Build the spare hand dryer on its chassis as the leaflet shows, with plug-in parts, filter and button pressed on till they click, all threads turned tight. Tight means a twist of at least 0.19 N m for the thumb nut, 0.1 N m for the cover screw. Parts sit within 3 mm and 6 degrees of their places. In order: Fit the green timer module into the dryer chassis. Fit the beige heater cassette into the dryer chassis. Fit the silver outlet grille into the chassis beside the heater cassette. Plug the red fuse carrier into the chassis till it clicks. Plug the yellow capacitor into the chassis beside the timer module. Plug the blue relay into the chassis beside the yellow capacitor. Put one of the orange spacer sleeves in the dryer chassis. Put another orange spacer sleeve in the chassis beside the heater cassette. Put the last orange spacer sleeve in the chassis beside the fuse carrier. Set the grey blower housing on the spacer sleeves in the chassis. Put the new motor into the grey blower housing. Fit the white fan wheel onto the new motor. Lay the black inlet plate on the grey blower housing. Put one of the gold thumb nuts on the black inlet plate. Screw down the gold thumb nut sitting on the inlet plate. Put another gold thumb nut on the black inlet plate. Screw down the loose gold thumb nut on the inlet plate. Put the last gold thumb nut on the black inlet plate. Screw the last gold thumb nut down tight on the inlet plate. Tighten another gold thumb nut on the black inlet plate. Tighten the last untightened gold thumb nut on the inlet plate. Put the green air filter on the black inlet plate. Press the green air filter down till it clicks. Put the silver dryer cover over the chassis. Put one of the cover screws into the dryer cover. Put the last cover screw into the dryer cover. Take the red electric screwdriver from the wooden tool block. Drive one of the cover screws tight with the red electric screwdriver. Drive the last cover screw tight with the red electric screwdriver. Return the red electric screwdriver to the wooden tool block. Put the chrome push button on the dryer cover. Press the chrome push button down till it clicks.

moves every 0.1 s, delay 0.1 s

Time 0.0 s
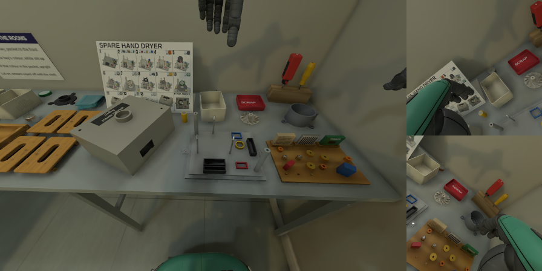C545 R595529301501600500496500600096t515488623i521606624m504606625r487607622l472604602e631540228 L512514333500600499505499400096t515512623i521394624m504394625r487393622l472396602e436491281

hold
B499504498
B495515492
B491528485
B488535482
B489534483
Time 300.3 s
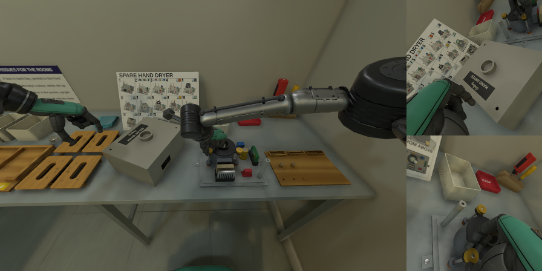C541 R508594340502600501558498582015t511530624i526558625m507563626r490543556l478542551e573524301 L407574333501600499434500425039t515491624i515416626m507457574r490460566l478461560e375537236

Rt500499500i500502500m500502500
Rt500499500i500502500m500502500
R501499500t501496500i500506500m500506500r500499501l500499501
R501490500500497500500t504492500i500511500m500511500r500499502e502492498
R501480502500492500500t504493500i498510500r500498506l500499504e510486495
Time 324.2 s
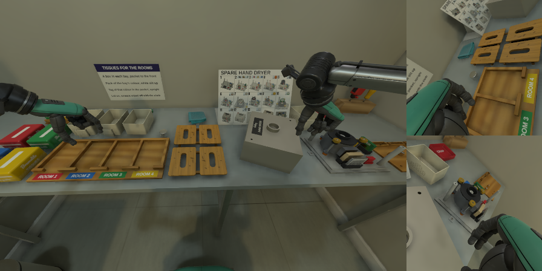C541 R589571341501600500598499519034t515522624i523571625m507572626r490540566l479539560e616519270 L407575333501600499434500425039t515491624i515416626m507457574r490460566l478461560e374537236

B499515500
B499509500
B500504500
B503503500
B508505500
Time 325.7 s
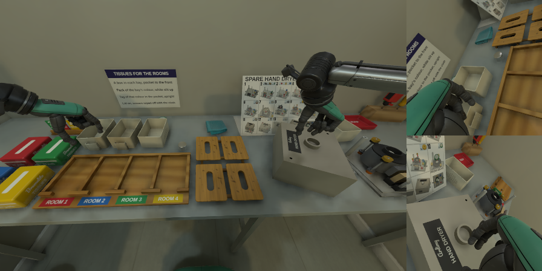C541 R589571341501600500598499519034t515522624i523571625m507572626r490540566l479539560e617519270 L407575333500600499434500425039t515491624i515416626m507457574r490460566l478461560e375537236

B541530500
B539529500
B537528501
B534525500
B530522500
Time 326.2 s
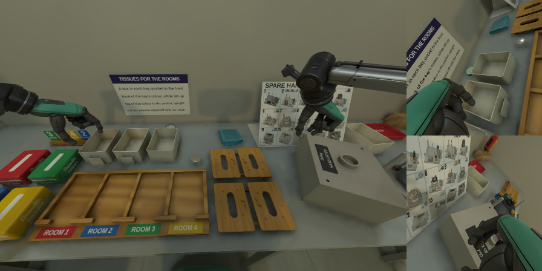C541 R589571341501600500598499519034t515522624i523571625m507572626r490540566l479539560e617519270 L407575333500600499434500425039t515491624i515416626m507457574r490460566l478461560e375537235

B525519500
B520515500
B515511500
B510507500
hold
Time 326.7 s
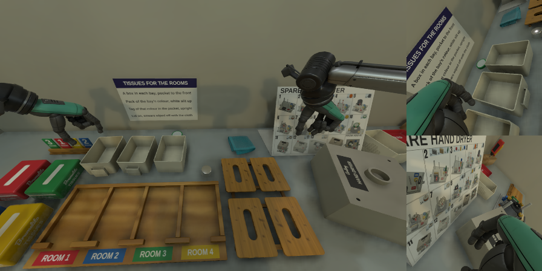C541 R589571341501600500598499519034t515522624i523571625m507572626r490540566l479539560e617519270 L407575333501600499434500425039t515491624i515416626m507457574r490460566l478461560e375537236

hold
hold
hold
hold
hold
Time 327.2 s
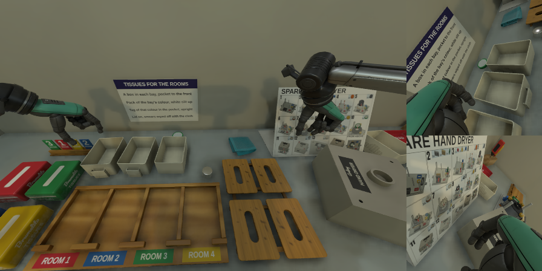C541 R589571341501600500598499519034t515522624i523571625m507572626r490540566l479539560e617519270 L407574333500600499434500425039t515491624i515416626m507457574r490460566l478461560e375537236

L508498507500494500500t500507500i500493500
L518497514500488500500t500508500i500492500
L529500524500480500500t500507500
L537505531500474500500
L541509536500470501500
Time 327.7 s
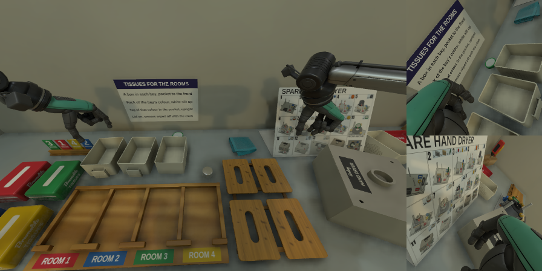C541 R589571341501600500598499519034t515522624i523571625m507572626r490540566l479539560e617519270 L416575341501600499452499412051t515498625i515408626m507457574r490460566l478461560e377539245

L542511537501469501500
L543513537501469500500
L543515536501470500500
L542518536501470500500e537507552
L541519536501470500500
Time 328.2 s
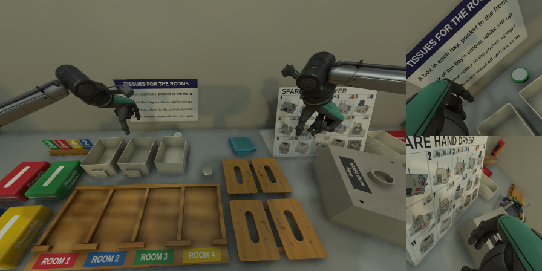C541 R589571341501600500598499519034t515522624i523571625m507572626r490540566l479539560e617519270 L435581358500600498500498400052t515499625i515408626m507457574r490460566l478461560e386544265

L540521535500470501500
L540524534500471501500
L539527534501472501500
L537531532501473500500
L533536528501476500500
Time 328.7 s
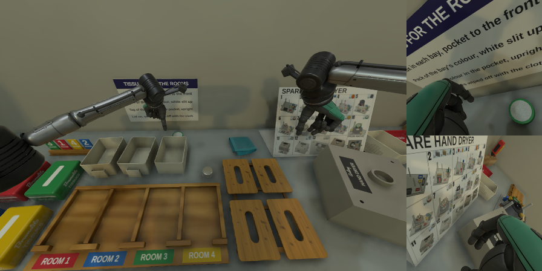C541 R589571341501600500598499519034t515522624i523571625m507572626r490540566l479539560e617519270 L456593377500600499551499414052t515499625i515408626m507457574r490460566l478461560e414548290

L527540522500480501500
L517535514500487501500
L508526506501494501500
L502515502
hold
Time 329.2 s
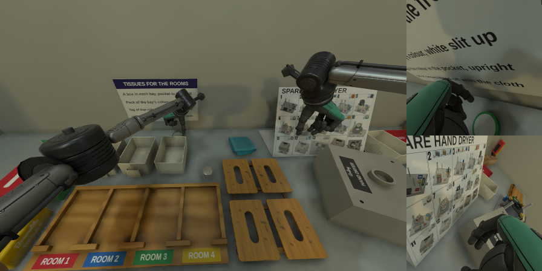C541 R589571341501600500598499519034t515522624i523571625m507572626r490540566l479539560e617519270 L468611387499600499574500433052t515499625i515408626m507457574r490460566l478461560e444554297

hold
hold
L500500499500499500500t500498500i500501500
Lt500496500i500503500
hold
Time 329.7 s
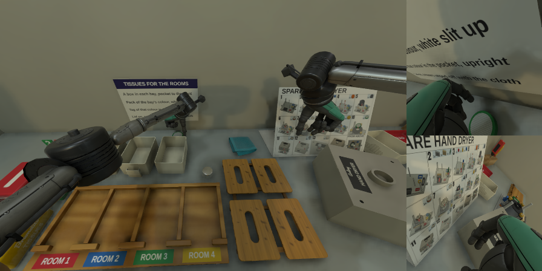C541 R589571341501600500598499519034t515522624i523571625m507572626r490540566l479539560e617519270 L468612388499600500574501433051t515499625i515408626m507457574r490460566l478461560e444554297

L500499500t500499500i500499500
Lt500492500i500507500m500500499r500499499l500500499
Lt500499500i500501500m499500500r500499500
Lt500493500i500505500m500500499
Lt500503500i500498500m500500501r500500501
L499501500t500503500
L497509498
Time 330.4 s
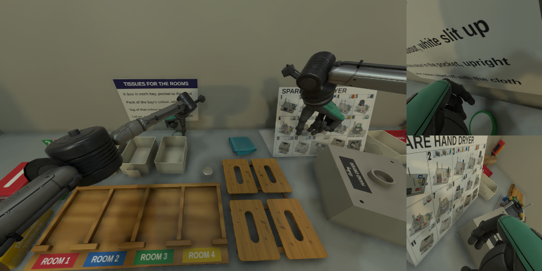C541 R589571341501600500598499519034t515522624i523571625m507572626r490540566l479539560e617519270 L468612388499600500574501433042t515492625i515413626m506457574r490459566l478461559e445554297

L496517496499500500500
L495518495e497506499
L496514496e497503499
L498507498e498501499
Le500501500
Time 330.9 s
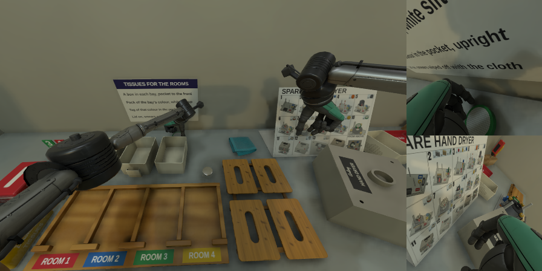C541 R589571341501600500598499519034t515522624i523571625m507572626r490540566l479539560e617519270 L467619386499600499574500433045t515495625i515412626m506457575r490460566l478461559e443557296

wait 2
Lt500498500
Lt500496500i500502500
hold
Lt500496500
Lt500497500i500503500
Lt500497500
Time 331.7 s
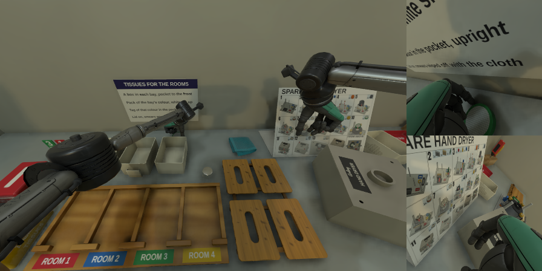C541 R589571341501600500598499519034t515522624i523571625m507572626r490540566l479539560e617519270 L466619386499600499574500433040t515490625i515413626m506457575r490460566l478461559e443557296

Lt500497500
Lt500497500i500503500
Lt500497500i500503500
Lt500497500i500503500
Li500503500
Lt500499500i500501500m500500499
Lt501494499i501507500m500500498r500500498l501499499
Lt501488498i501512499m500500497r500500497l501499497
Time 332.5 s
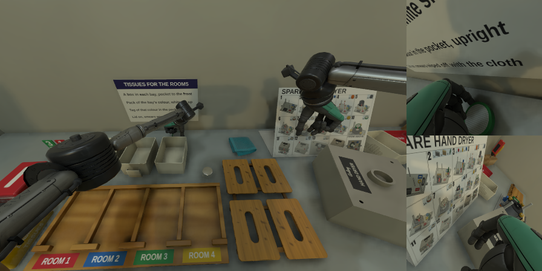C541 R589571341501600500598499519034t515522624i523571625m507572626r490540566l479539560e617519270 L467619386499600499574500433035t515486625i515415626m506457574r490460566l478461559e443557296

Lt501487498i502514499m500500497
Lt500486498i501516498m500500497r500500497l501500497
Lm500500497r500500497
Lt501486498m500500497r500500497l500500498
Lm500500497r500500497l500500498
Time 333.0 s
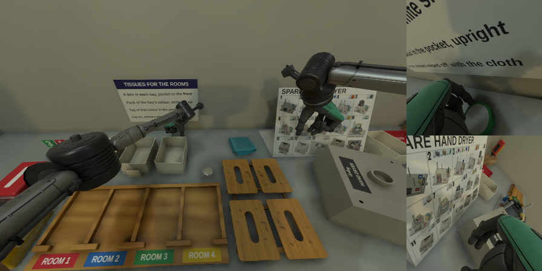C541 R589571341501600500598499519034t515522624i523571625m507572626r490540566l479539560e617519270 L467619386499600499574500433033t515485624i515417625m506456569r490460561l479460555e443557296

L500498500
L501488499t501485498m500500497r500499497l500499498
L503475498
L509461493500501500500m500500497r500499498l500499498
L517453485500503500500
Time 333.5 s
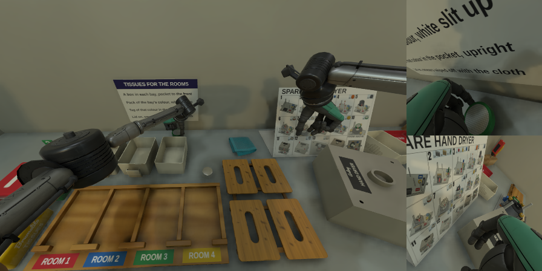C541 R589571341501600500598499519034t515522624i523571625m507572626r490540566l479539560e617519270 L469610385499600499574500433033t515485624i514417625m506456565r490459558l479459552e440554296

L525453478500504500500m500499498r499499498l500499499e489483503
L532458473499505500500e495484503
L537464469499505500500e500488502
L540469467499505500500e505491502
L543474465500506500500e510492502
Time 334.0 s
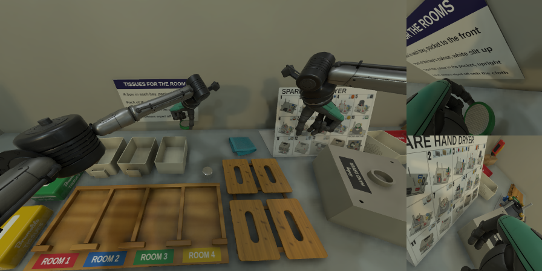C541 R589571341501600500598499519034t515522624i523571625m507572626r490540566l479539560e617519270 L486589371499600499568500427033t515485624i514417625m506455563r490458556l478458551e437546297

L545478463500507500500
L546482462499507500500e517487503
L546487462499506500500e520475504
L545490463499506500500e521469502
L543494465499506500500e523471500
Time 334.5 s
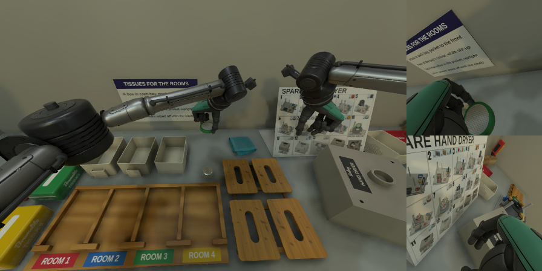C541 R589571341501600500598499519034t515522624i523571625m507572626r490540566l479539560e617519270 L507580354499600500560500420033t515485624i514417625m506455563r490458556l478458551e444540299

L534499472499505500500e520483499
L522503481499503500500
L510503491
hold
L500500500
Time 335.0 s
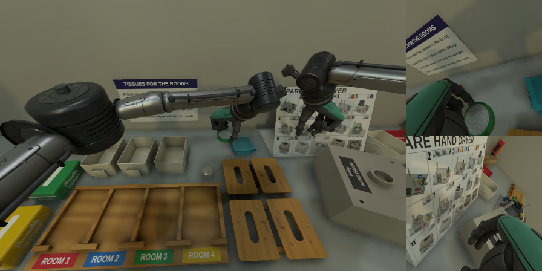C541 R589571341501600500598499519034t515522624i523571625m507572626r490540566l479539560e617519270 L521580343499600499555500417033t515485624i514417625m506455563r490458556l478458551e453533298

hold
L500500500500501500500
B497497500
B492492500
B486487500
